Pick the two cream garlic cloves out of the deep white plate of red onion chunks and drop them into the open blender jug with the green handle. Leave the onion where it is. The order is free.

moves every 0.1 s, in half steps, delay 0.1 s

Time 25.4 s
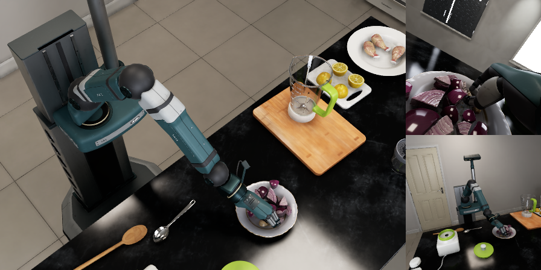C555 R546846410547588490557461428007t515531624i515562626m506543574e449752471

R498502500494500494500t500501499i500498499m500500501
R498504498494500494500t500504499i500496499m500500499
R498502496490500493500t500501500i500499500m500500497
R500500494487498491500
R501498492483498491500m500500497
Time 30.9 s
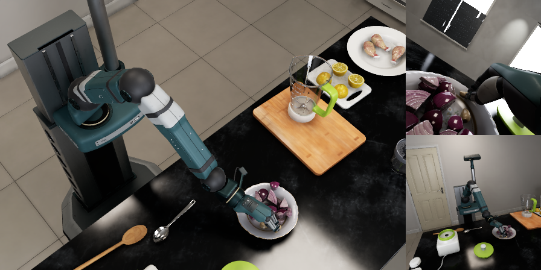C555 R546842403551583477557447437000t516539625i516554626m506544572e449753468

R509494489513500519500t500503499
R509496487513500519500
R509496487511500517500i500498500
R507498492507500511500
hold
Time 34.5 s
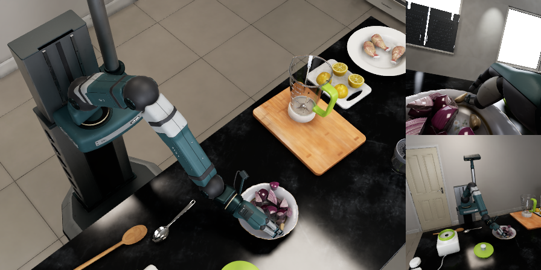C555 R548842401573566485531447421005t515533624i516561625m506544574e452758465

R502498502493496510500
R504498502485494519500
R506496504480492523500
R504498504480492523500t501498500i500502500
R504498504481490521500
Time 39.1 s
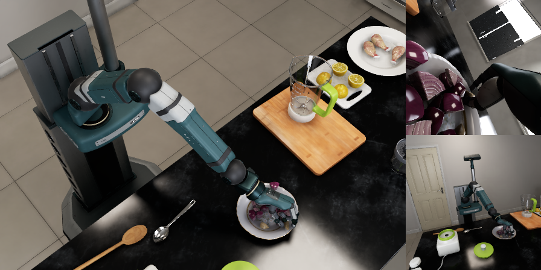C555 R556842406528586456589460477010t515529624i515564625m506544575e454756471

hold
Rt500504500i500496500
hold
Rt500504500i500495500
Rt500503500i500495500
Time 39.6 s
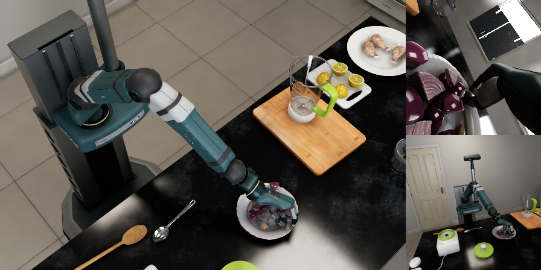C555 R556842406528586456589460477006t515531624i515562625m506544574e454756471

Rt500503500i500495500
Rt501500500i500498499
Rt501504499i501495498m500500498
Rm500500497
Rt500505499i501495499m500500497
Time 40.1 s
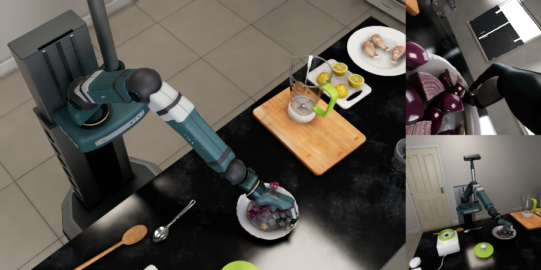C555 R556842406528586456589460477003t515533624i516558625m506544574e454756471

Rm500500497
Rm500500497
Rm500500497
Rm500500497
hold
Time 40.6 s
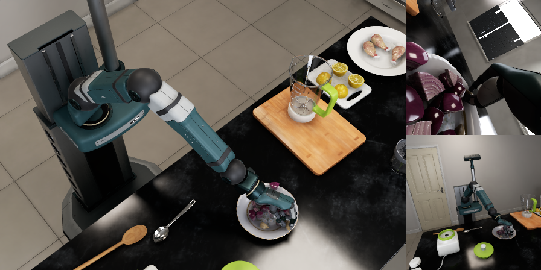C555 R556842406528586456589460477003t515533624i516558626m506544569e454756471

R500498500
R500492500
R500482500t500506498i500495498m500500499
R500474500500500498500
R500466500502504494500t500503499i500497499
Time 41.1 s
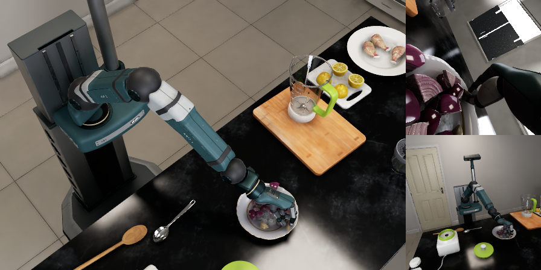C555 R556840406528586456589460477000t515536624i516555625m506544567e454755471

R498458502507506488500
R498458504507506486500t500498502i500502502m500500508
R500464504507504488500t500500502i500500502
R502478502t500501501i500498501
Rt500505500i500496499
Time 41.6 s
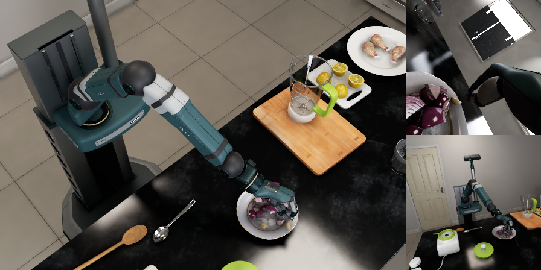C555 R556831407533585459584453472000t515537624i516555626m507544573e450751473

R500500500500500498500i500497499
Rt501504499i501495499m500500499
R498500500500500500500m500500497
Rt500504498i501494498
Rt500504499m500500497
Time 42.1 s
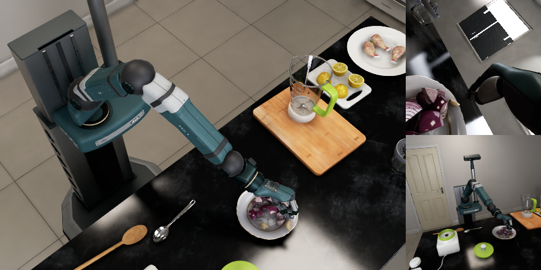C555 R556830407534585459583453471000t515540624i517551626m506544573e450750474

R500500500t500503499i500497499m500500498
Rt500495501i499509502
Rt500478503i498527503m500500501
Rt500458501i498540501m500499503
Rt500457498i499539498m500500502
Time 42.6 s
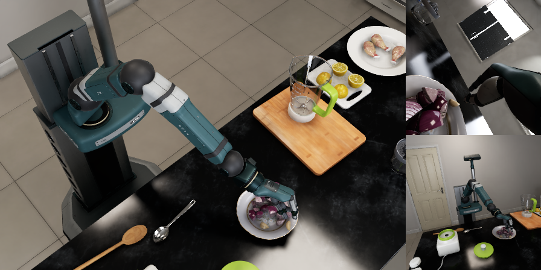C555 R556830407534585459583453471005t515532626i516562628m507544570e450750474

Rt501471496i501523497m500500502
Rt500485496i501515496m500500502
Rt500494498
hold
hold
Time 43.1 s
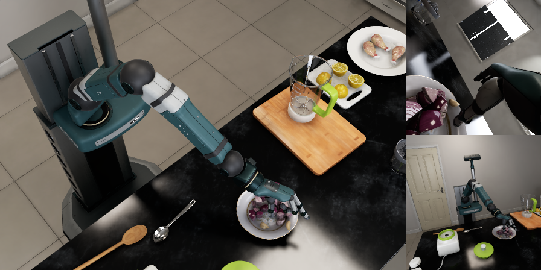C555 R556830407534585459583453471069t515488623i515601625m507543574e450750474

Rt500512501i500495500
Rt500516500i500489500
Rt500516496
Rt500512490i500495497
Rt501512484i500492486
Rt501511487i501489482
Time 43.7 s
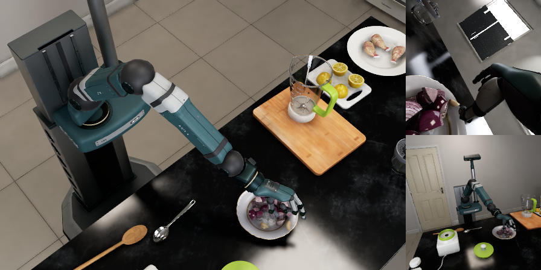C555 R556830407534585459583453471044t516508619i515589625m507543574e450750474

Rt501513493i501491486
Rt500510497i501491494
Rt500504499i501490499
Ri501495500
Ri500496500
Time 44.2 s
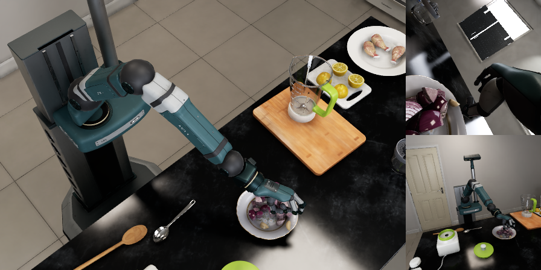C555 R556830407534585459583453471020t517524607i517573608m507543574e450750474

Ri500498500
Rt500503500
Rt500501500
Rt500502499i500497499m500500498
Ri500498500m499500500
Rt500502499i500497499m500500498
R500500498t501501501i500501500m500500501
hold
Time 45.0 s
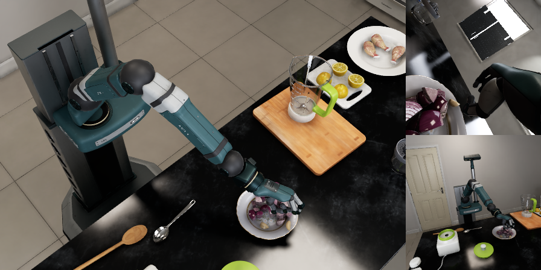C555 R556830407534585459583453471013t517526605i518565607m506543573e450750474

R502500496500500502500
hold
R502502496498498502500
R500504496498498504500
R500504496498498504500
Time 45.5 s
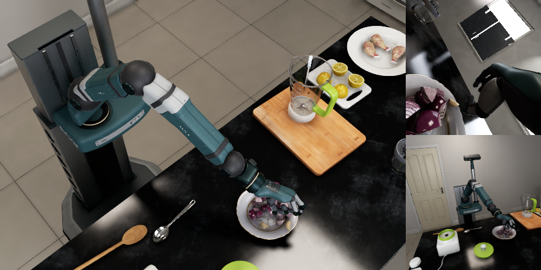C555 R556830406533585459584454472013t518527607i517567607m506543574e450751473

R502504496496498504500
R502504496496496506500
R502506496495496508500
R502508496495496508500
R502510496493494510500
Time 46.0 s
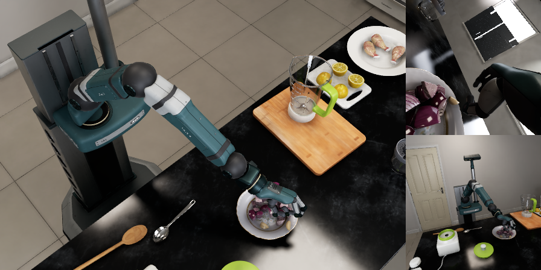C555 R557832405530585457587457476013t518527607i517567607m506543574e451752473

R502510498493494512500
R502512498491492511500
R502514498491492511500
R502514498491492513500
R502512500493492512500
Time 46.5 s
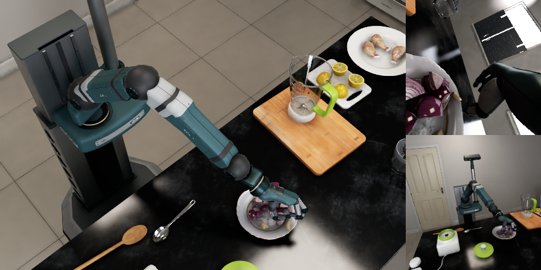C555 R557835404524584452592465484013t518527607i517567607m506543574e453754472

R502512500493494510500
R500514500495494508500
R500514500496496506500
R500512500498498504500
R500510500
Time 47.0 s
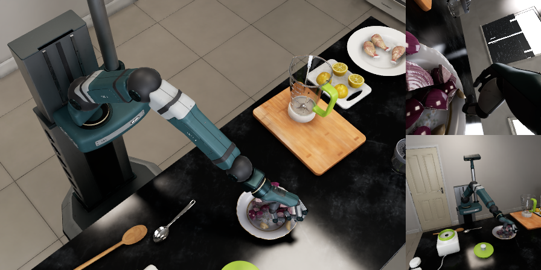C555 R557838404520584449595472491013t518527607i517567607m506543574e454756471

R500508500
R500506500
R500504500
R500504500
hold
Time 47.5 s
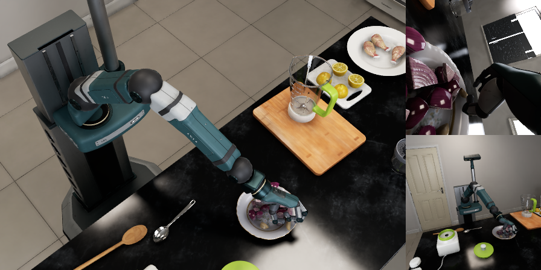C555 R557840404519584449596472491013t518527607i517567607m506543574e455757471

hold
hold
R500508500
R500516498
R500522498
R500522500
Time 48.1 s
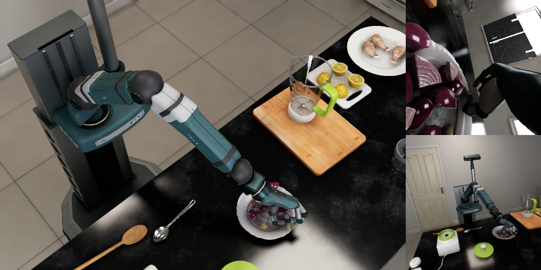C555 R557842404519584449596472491013t518527607i517567607m506543574e455758471

R500516500
R500510500
hold
hold
hold
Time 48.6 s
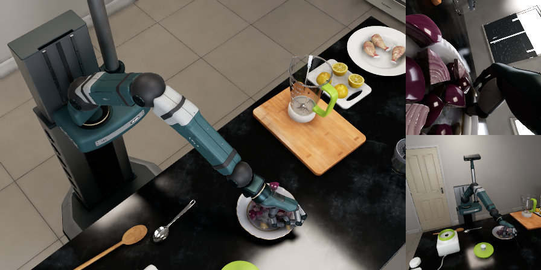C555 R557846404519584449596472491013t518527607i517567607m506543574e456760470

Rt500505500i500495501
hold
Ri501495500
Rt500502500i501494500
Rt500502500i501495500
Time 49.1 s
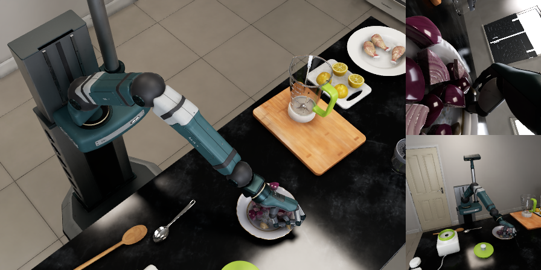C555 R557845404520584449596472491006t518531607i518561608m506543574e456760470

Rt500502500i500495500
Ri500499500
Rt500500499i500498499m500500499
Rt501502498i501497498m500500497
R500502500
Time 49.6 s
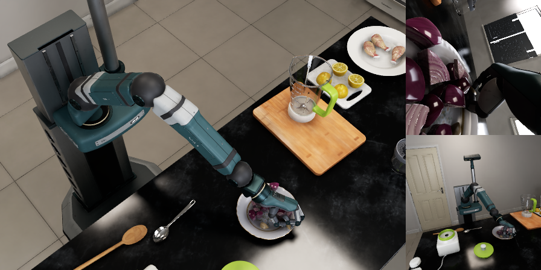C555 R557845404519584449596472491003t518532607i518558608m506543574e456760470

Rt500503498i501496498m500500497
Rt499502499m500500497
Rt499501500i500497499m500500497
Rm500500497
Rm500500499
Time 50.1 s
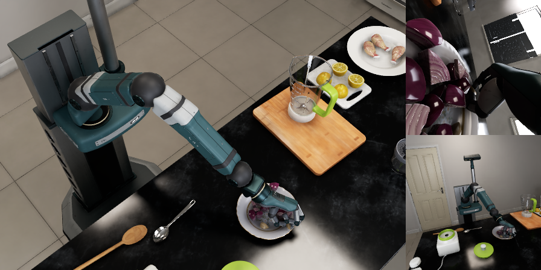C555 R557845404520584449596472491002t518533606i519558608m506544569e456760470

R500500498t500501499i501496498
R500496498t500502499m500501499
R500490498
R500484500t499501499
R500478500i500497499m500500501
R500474500
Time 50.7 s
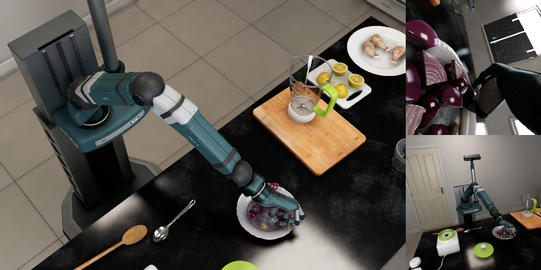C555 R557844404519584449596472491003t518533606i519558608m506544567e456759470

R500470500
R498468500
R500472500
hold
hold
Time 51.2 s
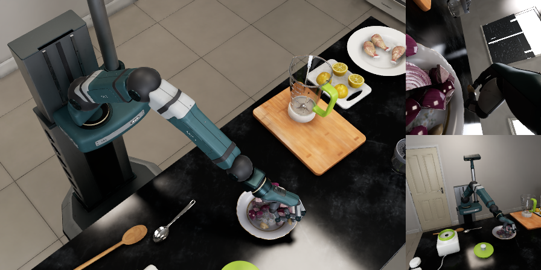C555 R557837404519584449596472491003t518533606i518558609m506544568e454756471

hold
R500484504498498498500
R499464510496498498500
R504442530494494498500
R508428551492490495500
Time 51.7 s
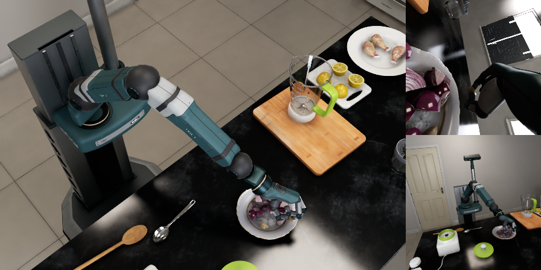C555 R557833405521583448595471492003t518533606i518558609m506544568e453754473

R513426571490486497500
R516430585490482499500
R517440593490480501500
R519446600492480503500i501496498
R519450602492478505500
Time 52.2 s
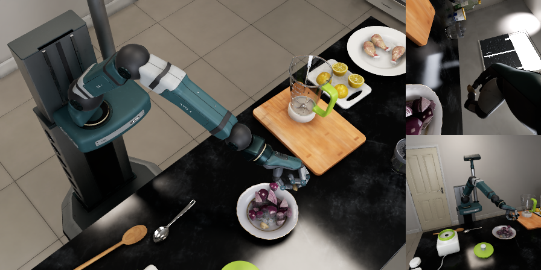C555 R561815423529578444595469507003t518533606i518558609m506544568e447743483

R521452604490478505500
R521458606490478503500
R520458608490476503500
R520462610490476505500
R520466610490476505500
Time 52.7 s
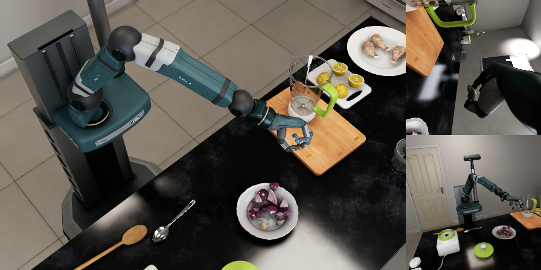C555 R566803450538574444592475529003t518533606i519558609m506544568e442737493

R522466610490476505500
R522468610491476507500
R520470612491476509500
R522472612491476511500
R522476614491476511500
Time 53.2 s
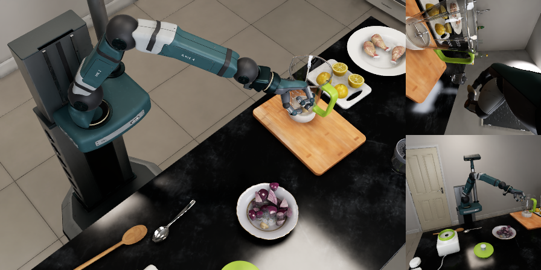C555 R571794478545571446585484550003t518533606i519558609m506544568e440734501

R522480614493476512500
R522484614493476512500
R520488608493478512500
R517498593495482512500
R514504579497486510500
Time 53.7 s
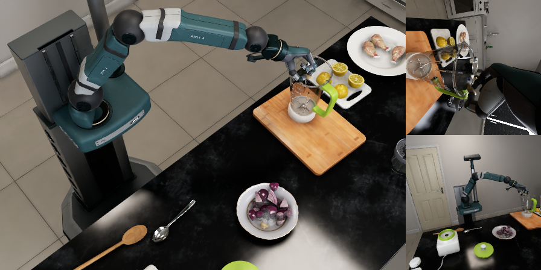C555 R577789506549572451573497568003t518533606i519558609m506544568e445737509

R510512553500490506500
R506516530
R501510512
hold
hold
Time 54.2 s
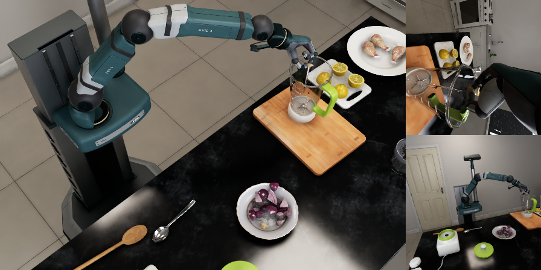C555 R579792518548574454568501573003t518533606i519558609m506544568e449740512

hold
Rt499500500i501497498
Rt499500500i500499499
Rt500499500i500501500
Rt500497500i499504500
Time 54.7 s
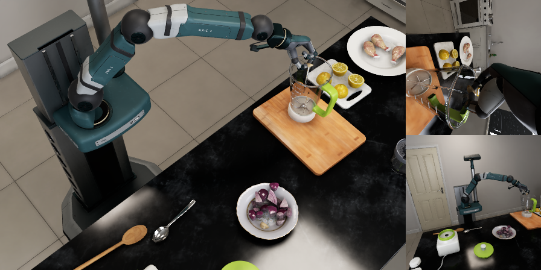C555 R579792519548574454568501573003t517533607i519557608m506544568e449740512

Rt500495500i499506500
Rt500492499i499512499m500499503
Rt500493500i499510500m500499505
Ri499506500m500500505
Rm500500503
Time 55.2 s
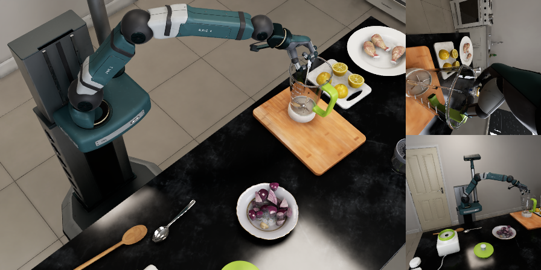C555 R579792519548574454568501573018t517524606i517570608m506543572e449740512

Rm500500502
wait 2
R500486498
R498470496
R495446486504504502500
R490430473508510507500
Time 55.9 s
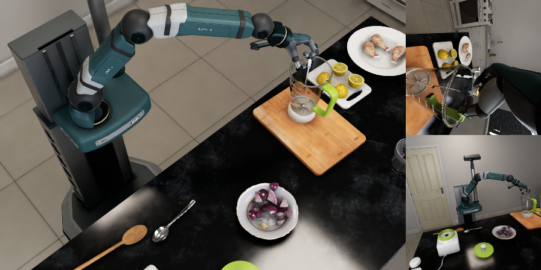C555 R579790518549574454568501573019t517523606i517571608m506543574e448740512

R485432455513518509500
R482448443517524509500
R484468447516522507500
R487482457510516505500
R492492475
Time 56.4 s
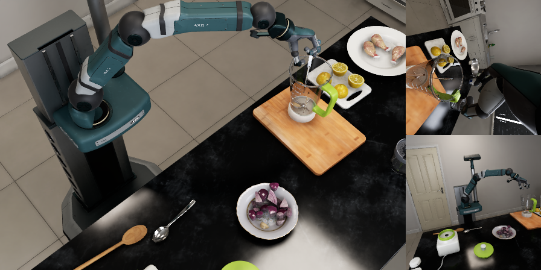C555 R576775509537581455578499563019t517523606i517571608m506543574e447739509

R497496488
hold
hold
hold
Rt500498504i499504506
Rt500489513i498514514
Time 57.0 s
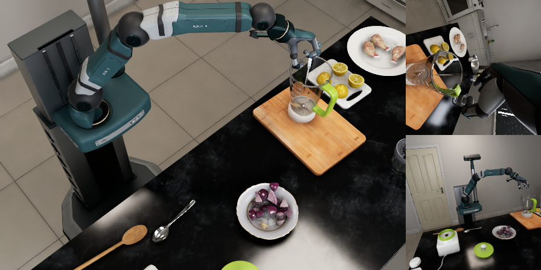C555 R574774504534583456581498559019t517523607i517571608m506543574e447739508

Rt500478517i498526515
Rt499471512i500528508
Rt500478503
Rt498489499i501507499
Rt498495499
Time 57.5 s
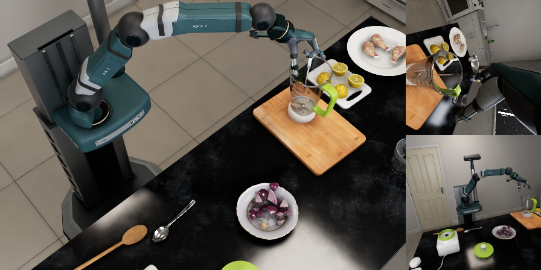C555 R574774504534583456581498559067t517492624i515605624m506543574e447739508

Rt498497499
R498500498t500509501i500495502
R493502487502504498500t500513501i500489501
R488504473504508496500t500514501i500489501
R479508450505512492500i500488500
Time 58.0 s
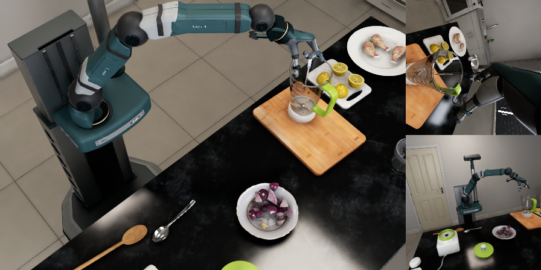C555 R573774503534583456582497557058t515497624i515596626m506543574e446738508

R473514430503516490500t500506500i500488500
R466522415505518488500t500500498i500488500
R464528411505520486500t500501498i500488500
R464534409507522486500t500509499i500488500
R466536409507522488500t500511500i500488500
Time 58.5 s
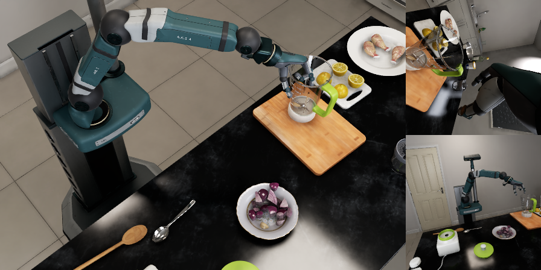C555 R566780484535582454589486544040t515506625i515578625m506543574e436732503

R466538411507522490500t500511500i500488500
R466540411507522490500t500510500i500495500
R466544411509522493500t500510500i500495500
R468546412508522495500t500510500
R470548414510522497500t500501500i500497500
